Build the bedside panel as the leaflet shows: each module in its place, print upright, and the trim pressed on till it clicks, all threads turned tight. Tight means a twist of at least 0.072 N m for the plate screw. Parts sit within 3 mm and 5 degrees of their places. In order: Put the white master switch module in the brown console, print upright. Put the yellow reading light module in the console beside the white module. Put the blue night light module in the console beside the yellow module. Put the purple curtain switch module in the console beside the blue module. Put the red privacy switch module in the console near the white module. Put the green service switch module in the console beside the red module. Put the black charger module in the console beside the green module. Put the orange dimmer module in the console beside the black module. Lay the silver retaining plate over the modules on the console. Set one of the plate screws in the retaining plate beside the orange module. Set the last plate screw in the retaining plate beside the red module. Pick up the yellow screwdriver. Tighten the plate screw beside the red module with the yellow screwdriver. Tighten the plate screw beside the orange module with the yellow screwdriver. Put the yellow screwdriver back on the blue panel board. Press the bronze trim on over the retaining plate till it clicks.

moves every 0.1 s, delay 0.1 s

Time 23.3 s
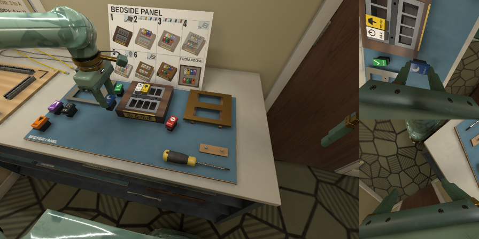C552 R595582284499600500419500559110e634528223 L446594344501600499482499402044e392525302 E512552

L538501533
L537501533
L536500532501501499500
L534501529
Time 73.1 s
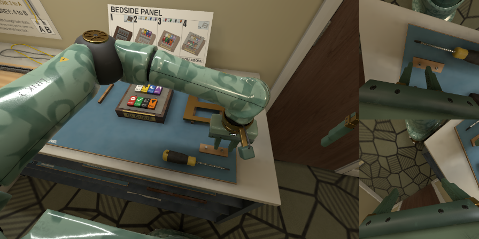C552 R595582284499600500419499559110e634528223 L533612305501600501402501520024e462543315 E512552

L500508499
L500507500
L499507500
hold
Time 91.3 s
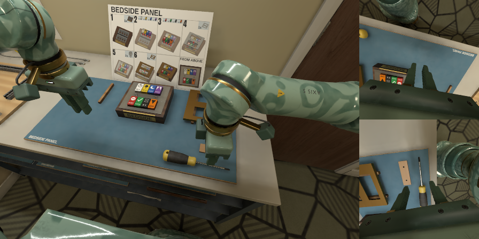C552 R517599295500600500485500401052e588552286 L434582320501600501402501521017e372535281 E512552

R478512503501503500497
R488507501501500500497
hold
hold
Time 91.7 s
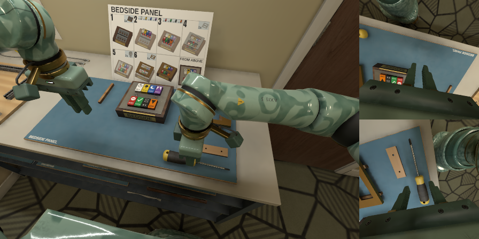C552 R507605297501600500477500403049e578557288 L434582320501600501402501521017e372535281 E512552

hold
hold
hold
hold
R499509499
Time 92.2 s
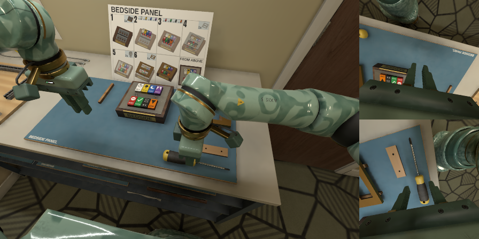C552 R507605297500600500477500403049e578557288 L434582320501600501402501521017e372535281 E512552

R499519499
R499523498499500501500
R499521499
R500519499
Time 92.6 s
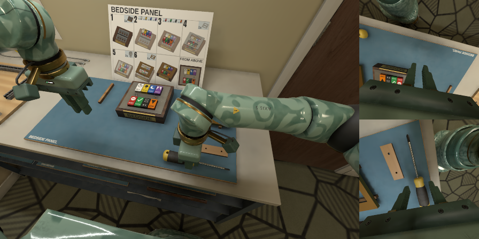C552 R506613296500600499477499403049e578563287 L434582320501600501402501521017e372535281 E512552

R500515500 L502499499500501499503
R500509500 L511493498500508496500
R500503500500500500468 L523486498499516493507
L536479497500524489500
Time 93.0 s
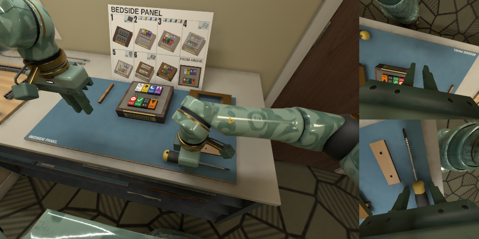C552 R506618296500600499477499403048e578565286 L437580319505600500404504529027e373534283 E512552

R501498500 L544475496501530486506
R500488499 L548472495502533484500
R500475499 L550470495504534483507
R501464500501500501500 L550470495507533482500
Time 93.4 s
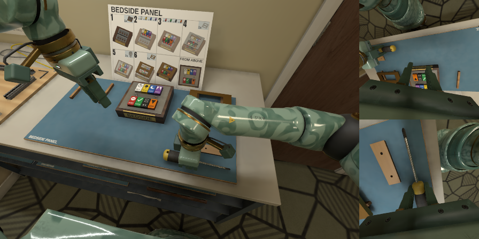C552 R506615296499600499477499403026e578562287 L456569317524597495429521567040e380532291 E512552

R502457501501500503500 L550470495509533481506
R506455504502500509500 L550470495510532481500
R510457508503499517500 L550470495512531481506
R515462512505499524500 L551471496514529481500
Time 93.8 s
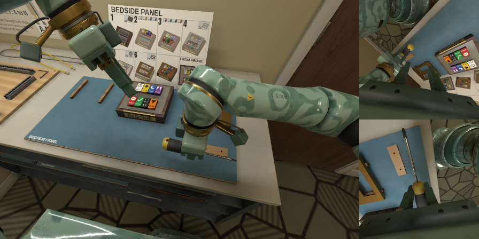C552 R507599297493600501477500403026e582556287 L475558315543590491470524592046e386532298 E512552

R517467514506499528500 L550475495514527482504
R518470515506499530500 L548488494512521485500
R519471515507499530500 L544501494510515488500
R517476513506499526500 L533510494506509493500
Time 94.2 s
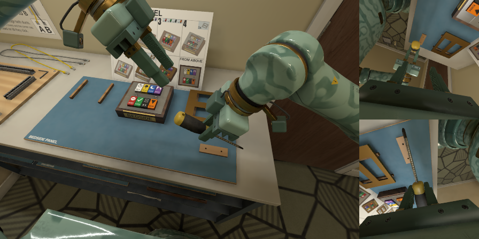C552 R514584304455589509478499402026e601564275 L496548313560579487513507599056e398536307 E512552

R513481510505500520500 L521513495503504497500
R506489506503500512500 L509510498
hold
hold
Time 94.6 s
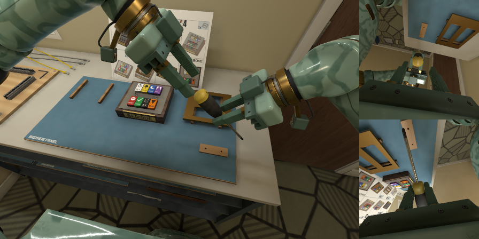C552 R520576308431570515479500402026e608573263 L506553311564575486522500598056e405541311 E512552

R500500500
hold
hold
L499500499
hold
